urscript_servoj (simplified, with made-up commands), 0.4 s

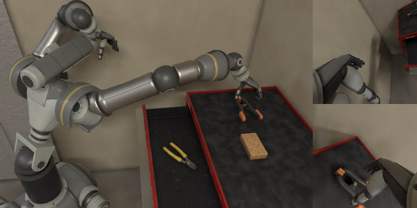R joints -11 133 16 49 115 -54 28, 756 -621 1027, -10 -6 -99, 74 -67 -3, 76, tips 13 -5 104, 18 84 105, 3 84 105, -10 84 102, -24 84 88. L joints 162 5 -63 110 -81 115 -74, 459 -87 1189, 0 0 -100, -100 0 0, 81, tips 13 10 103, 18 -89 104, 3 -90 105, -11 -90 102, -24 -88 86. Torso joints 110. Camera -213 -893 1715, 61 49 -62, 63 -78 0
right: servoj([-0.1918, 2.3279, 0.2778, 0.8501, 2.0143, -0.9455, 0.4887])
right: rq_move(13)
right: set_thumb([0.013, -0.005, 0.104])
right: set_index([0.018, 0.084, 0.105])
right: set_middle([0.003, 0.084, 0.105])
right: set_ring([-0.010, 0.084, 0.102])
right: set_little([-0.024, 0.084, 0.088])
left: servoj([2.8247, 0.0915, -1.1064, 1.9128, -1.4164, 2.0094, -1.2885])
left: rq_move(0)
left: set_thumb([0.013, 0.010, 0.103])
left: set_index([0.018, -0.089, 0.104])
left: set_middle([0.003, -0.090, 0.105])
left: set_ring([-0.011, -0.090, 0.102])
left: set_little([-0.024, -0.088, 0.086])
set_torso([0.110])

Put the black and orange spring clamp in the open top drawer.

right: servoj([-0.2003, 2.3242, 0.2763, 0.8565, 2.0107, -0.9290, 0.4978])
right: rq_move(14)
right: set_thumb([0.013, -0.006, 0.105])
right: set_index([0.018, 0.083, 0.105])
right: set_middle([0.003, 0.083, 0.105])
right: set_ring([-0.011, 0.085, 0.102])
right: set_little([-0.024, 0.085, 0.088])
